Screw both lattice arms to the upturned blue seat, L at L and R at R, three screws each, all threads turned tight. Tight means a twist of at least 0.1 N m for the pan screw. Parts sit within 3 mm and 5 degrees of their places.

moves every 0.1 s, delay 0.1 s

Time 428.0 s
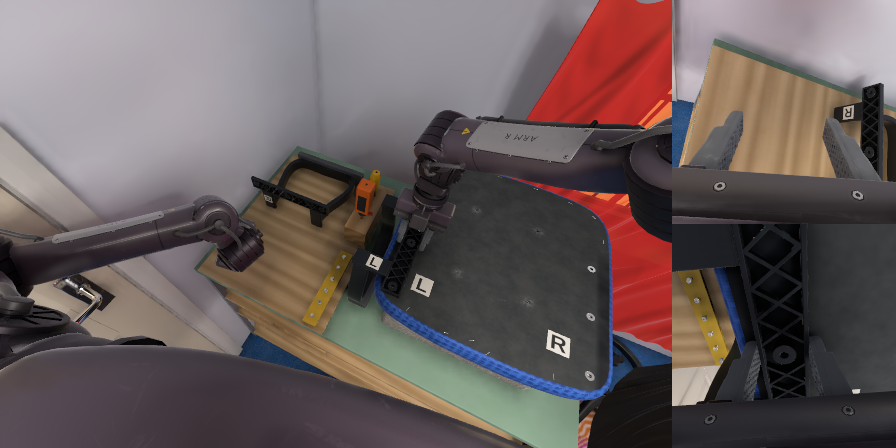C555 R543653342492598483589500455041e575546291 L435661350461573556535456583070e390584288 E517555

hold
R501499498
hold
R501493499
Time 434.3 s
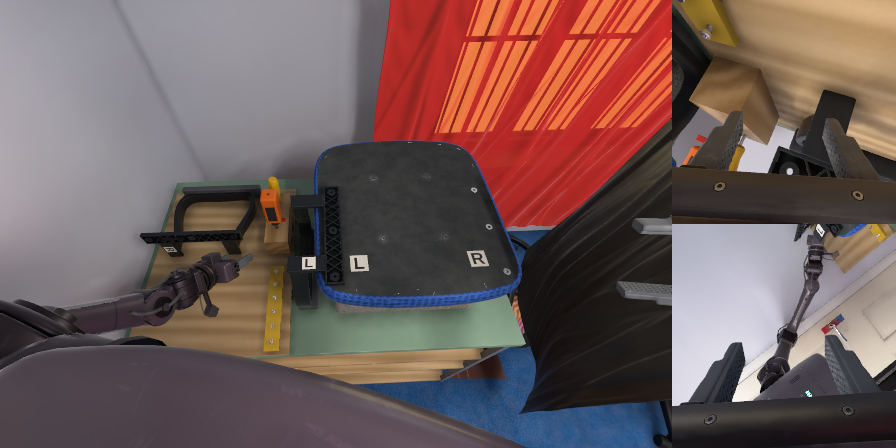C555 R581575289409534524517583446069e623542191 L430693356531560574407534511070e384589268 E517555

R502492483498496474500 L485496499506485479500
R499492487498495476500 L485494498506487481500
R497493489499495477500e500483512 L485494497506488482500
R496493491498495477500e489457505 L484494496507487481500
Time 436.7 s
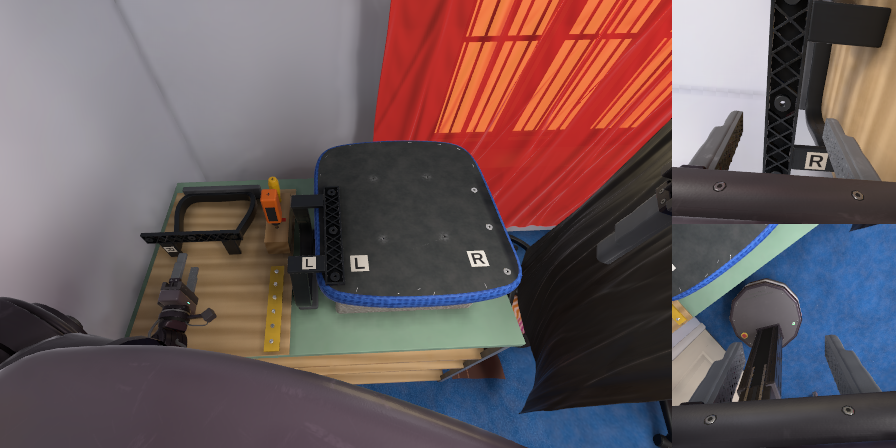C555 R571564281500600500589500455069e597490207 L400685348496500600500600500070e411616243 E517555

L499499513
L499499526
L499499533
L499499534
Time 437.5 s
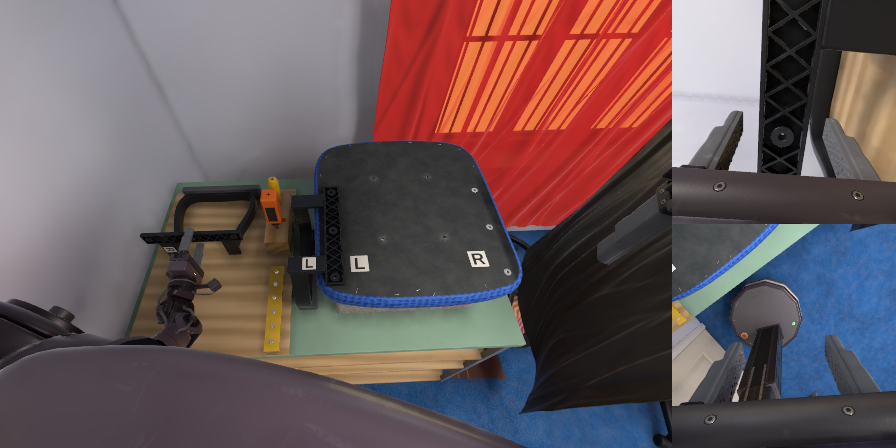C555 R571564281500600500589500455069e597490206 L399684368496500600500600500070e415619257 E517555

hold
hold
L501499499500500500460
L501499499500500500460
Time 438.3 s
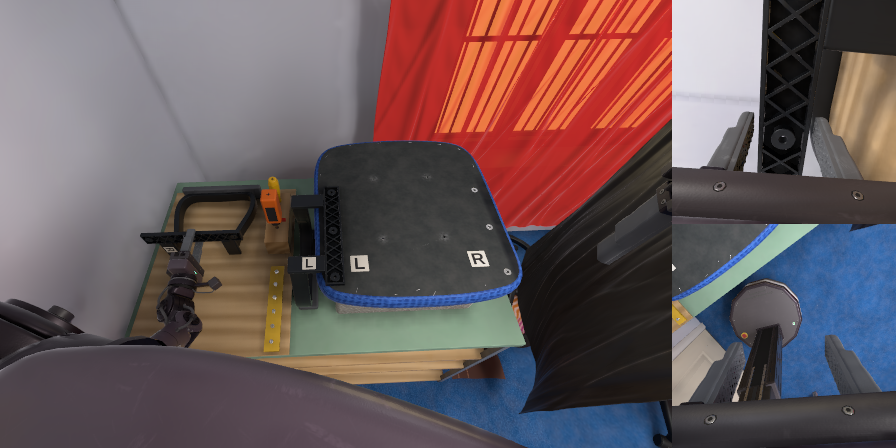C555 R571564281500600500589500455069e597491206 L399684368496500600500600500051e415619257 E517555

L500499499500500500490
L500499499500500500490
L500497499500500500490
L500486499e486493494
L501473500e474486487
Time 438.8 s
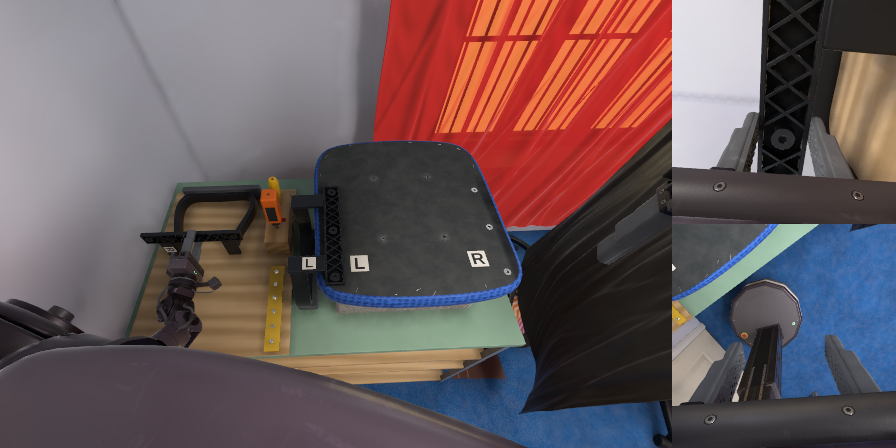C555 R571564281500600500589500455069e597491206 L399684368496500600500600500042e415619257 E517555

L504459503501500501500
L509450507501499502500
L514445510500498502500
L516444511499498502500
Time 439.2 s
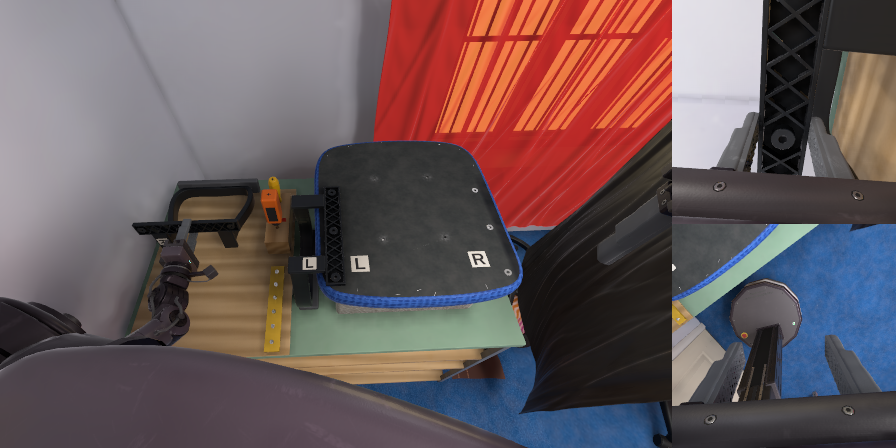C555 R571564281500600500589500455069e597491206 L400673369494506600499600494042e400609249 E517555

L517444510498497502500e478477500
L518446508498496502500e481479503
L519446507498496503500
L520447505497496503500
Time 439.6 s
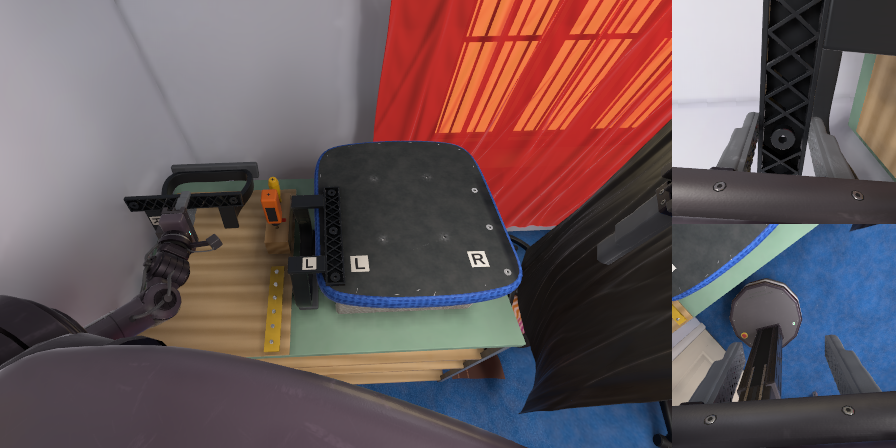C555 R571564281500600500589500455069e597491206 L406651374487516598496599484042e388598248 E517555

L522447505498496502500
L525450504498497502500e500500512
L530453505498497502500e504505518
L536458505499499501500e510513523
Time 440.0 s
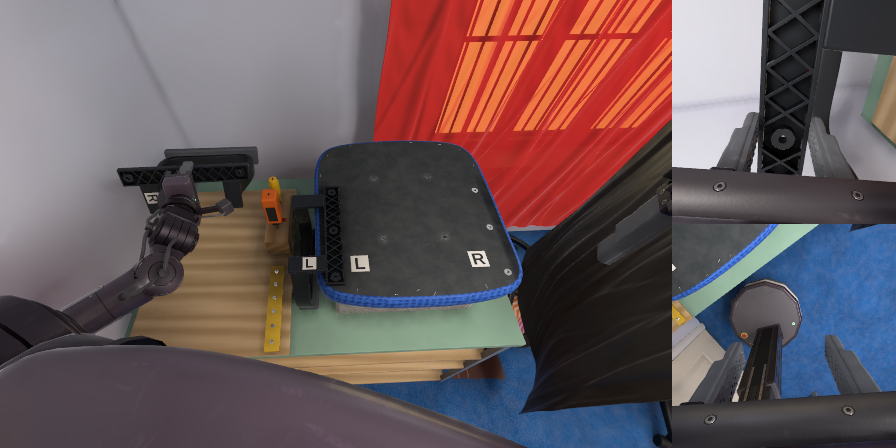C555 R571564281500600500589500455069e597491206 L417627376478526594493596472042e386594251 E517555

L542464506500501500500e515518526
L547470506500502499500e521520531
L551475504502503498500e527521534
L554480501505504497500e532523532
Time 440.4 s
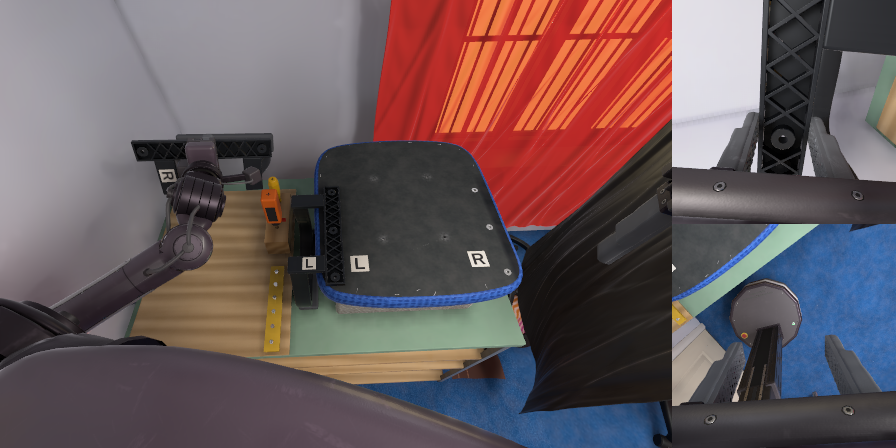C555 R571564281500600500589500455069e597490206 L431613379476531592493594466042e392601263 E517555

L553486493510503496500
L551492483514502495500
L542500469514502496500e536528482
L532505457512503498500e527525457
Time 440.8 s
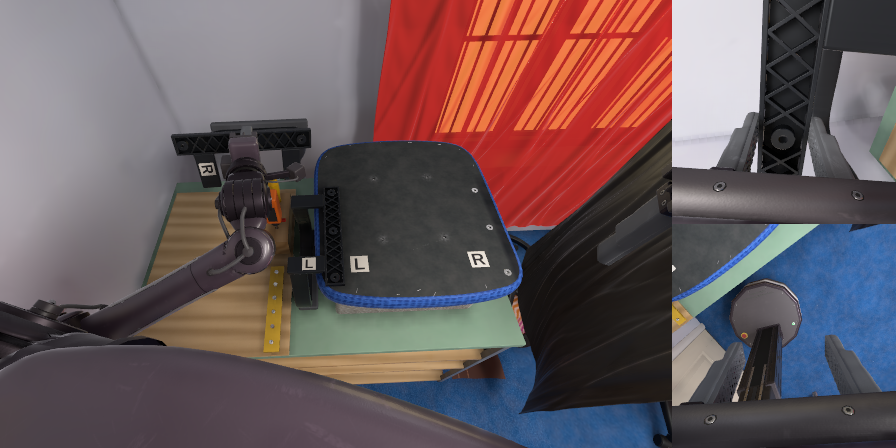C555 R571564280500600500589500455069e597491205 L456607376481522596497597477042e408612272 E517555

L523506450510505499500e515515444
L519505449509507499500e505505442
L514503450508506499500e494496453
L511502452507506499500
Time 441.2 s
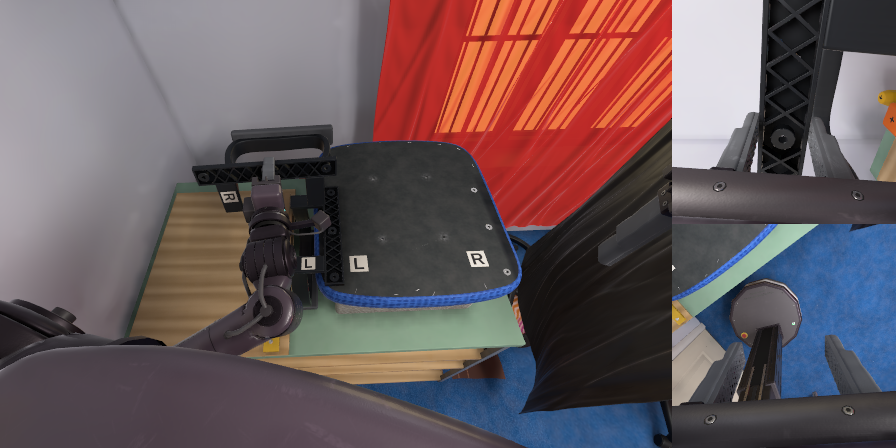C555 R571564280500600500589500455069e596491206 L467610359487510599499599490042e415619250 E517555

L509500461506505499500
L506499472505504499500
L502498486
L500498495
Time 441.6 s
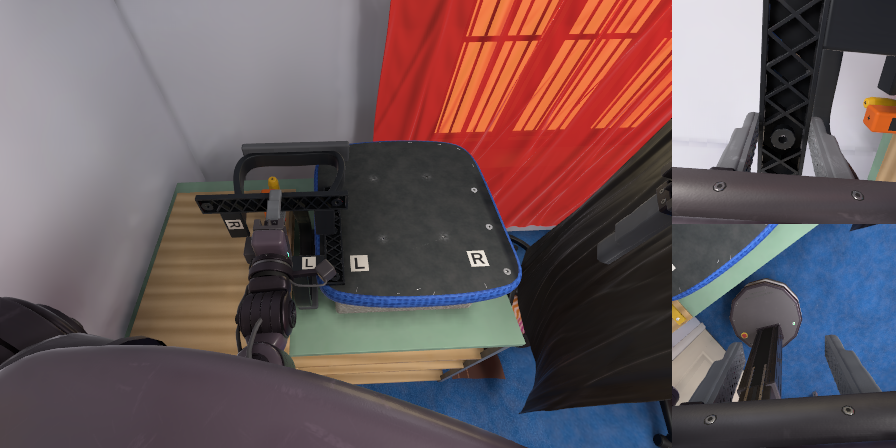C555 R571564281500600500589500455069e597490207 L472611341495503600500600497042e410615238 E517555

hold
L500497499504500500500
hold
L499498499504500500500
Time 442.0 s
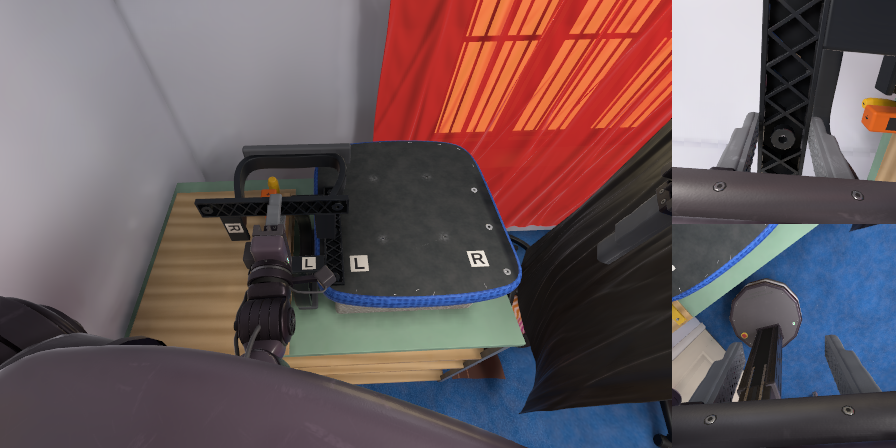C555 R571564281500600500589500455069e597490206 L473611338496502600500600498042e409614238 E517555

L499498499
hold
B500499500
B502495498
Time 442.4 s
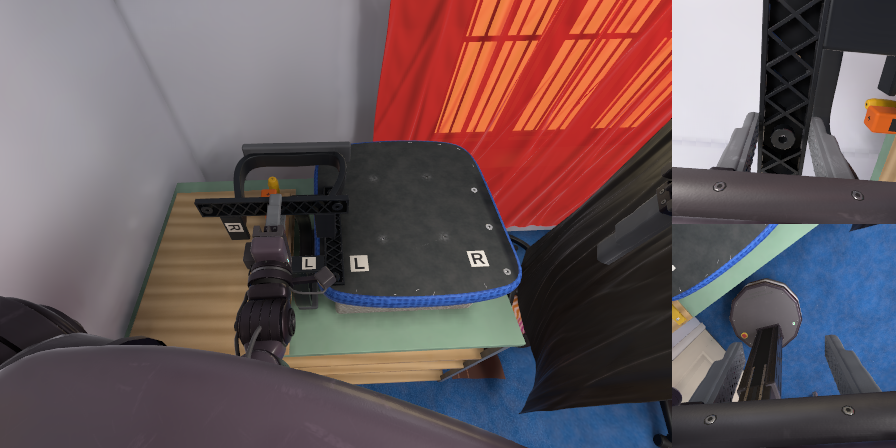C555 R571564281500600500589500455069e597491206 L473611338496501600500600499042e409614238 E517555

B506486495
L502498499503500500500 B511475491
B515465487
L508497499 B518457484
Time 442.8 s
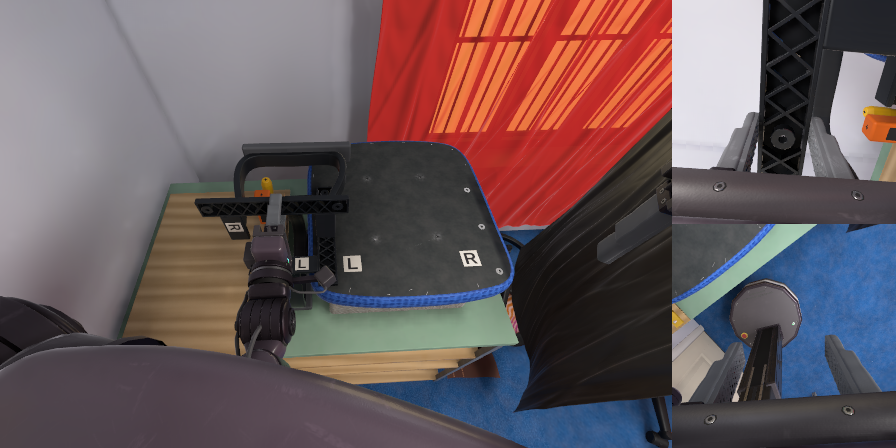C555 R572563281501600500589499455069e601490207 L474611339496501600501600499042e414614239 E517555

B521451482
B523446480
B524444479
R497499497501500500500 B524443479
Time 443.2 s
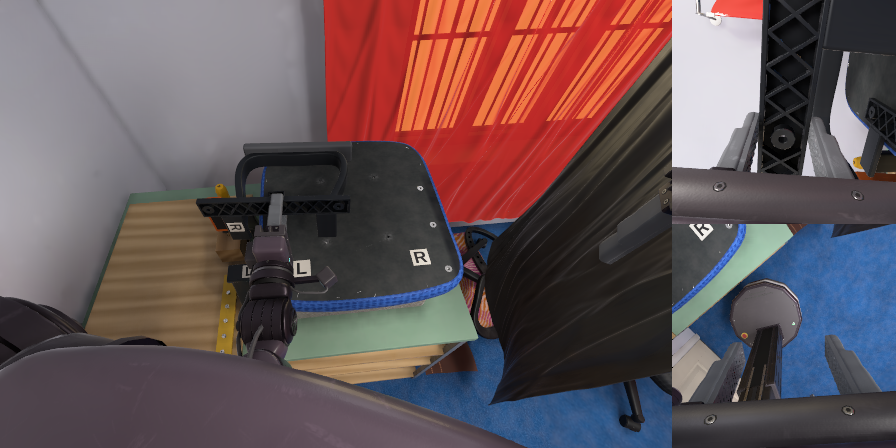C555 R572564281500600500589500455069e600491206 L473611338496501600500600499042e413614239 E517555

B523445480
B521448481
B520452482
B517459485
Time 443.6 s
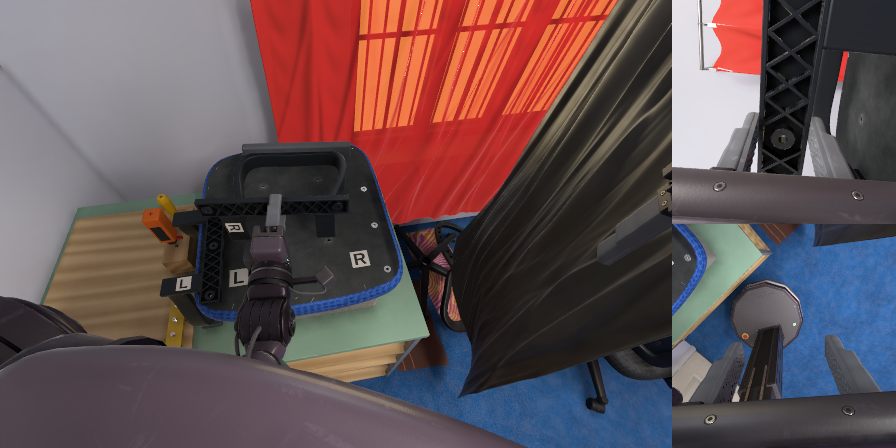C555 R571564281500600501589501455069e600491205 L473611338496501600500600499042e412614238 E517555

B514467488
B510477491
R494498499 B506487495
hold
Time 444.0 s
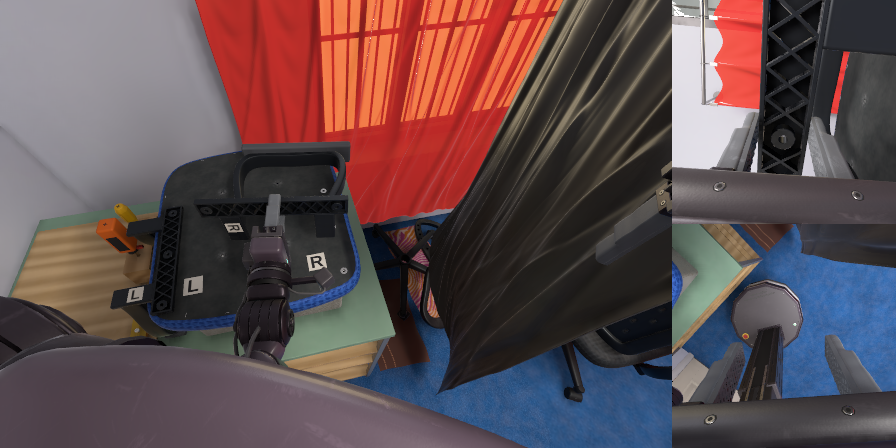C555 R570564281499600501589501455069e595491206 L472611338496501600500600499042e406614238 E517555

hold
hold
hold
hold
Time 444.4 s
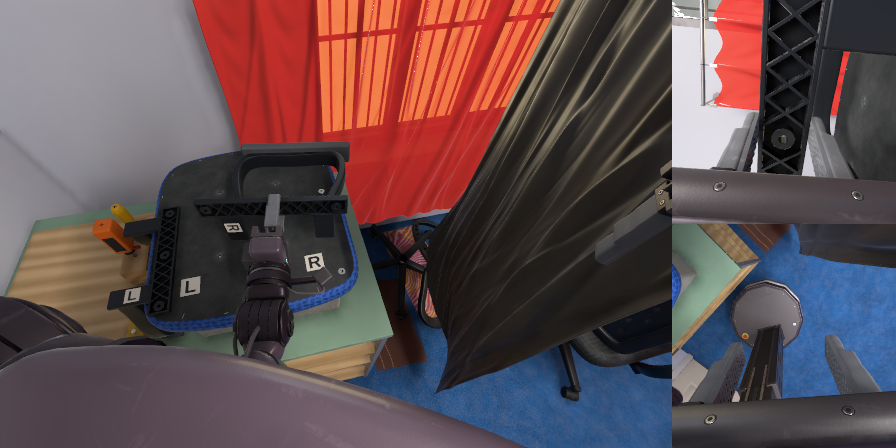C555 R571564281500600501589500455069e597491206 L472611338496501600500600499042e409614238 E517555

hold
hold
hold
hold
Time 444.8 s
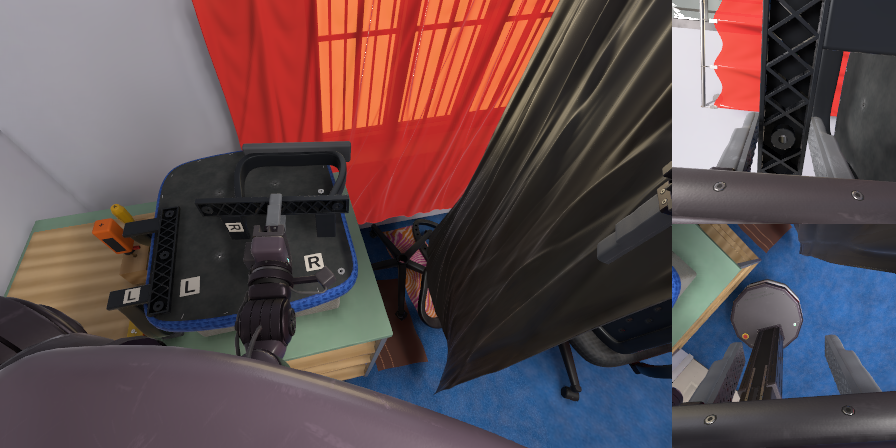C555 R571564281500600500589501455069e597491206 L473611338496501600500600499042e408614238 E517555

L508498506506506502500
L520498515509513504500
L528499523511519506500
L532501526511521508500
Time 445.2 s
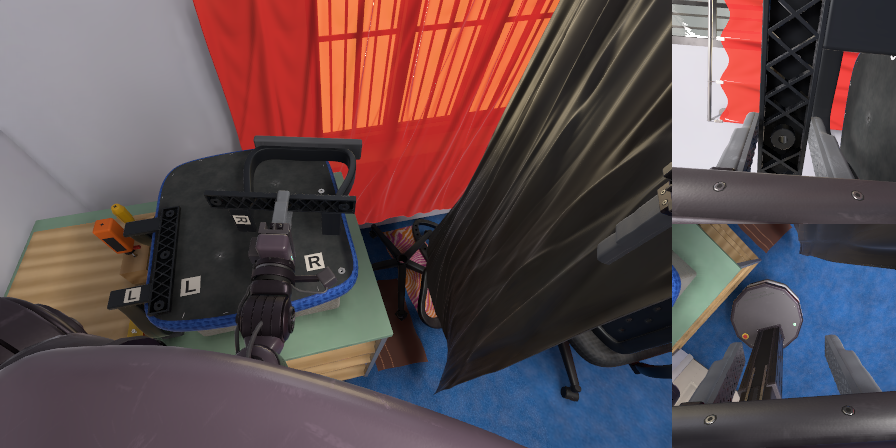C555 R571564281500600501589501455069e597491206 L478611342507495600498600505042e406613243 E517555

L533501524511523509500
L532500520510524509500
L531499516509524510500
L530498513507523510500
